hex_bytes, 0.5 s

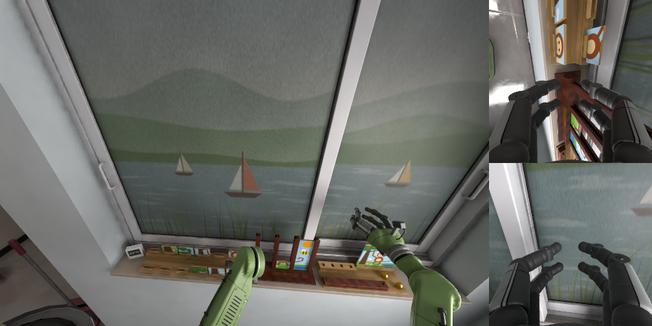R 451 460 472, -5 0 100, 100 0 5, 25, tips 19 -21 146, 18 20 146, -18 20 146, -18 -20 147. L 25 699 417, 4 88 47, 7 -47 88, 31, tips 18 24 147, 18 -23 147, -18 -23 147, -18 23 146. Base. Camera 1723, 0 45 89, 100 0 0

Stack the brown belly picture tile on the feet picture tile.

7FD803804800800800CE2800800800800800800800800800800800800A049BA8ACBA07FC808C07800800800800800800800800800800800800800800800
